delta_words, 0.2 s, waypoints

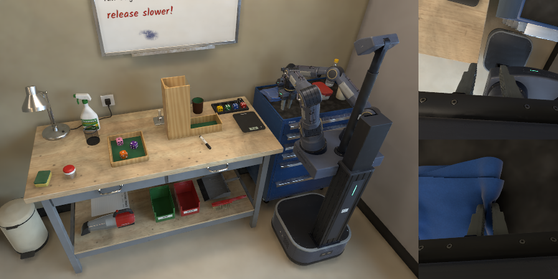R 570 1197 2054, -8 95 29, 96 0 27, 11. L 495 1044 1604, 0 100 0, 91 0 42, 36. Base. Camera 1435, 2 63 77, 100 -3 0

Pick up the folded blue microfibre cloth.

R left 13 up 45 near 5 tipnear 1 ccw 1 close 5 L right 0 tipaway 0 B500500501
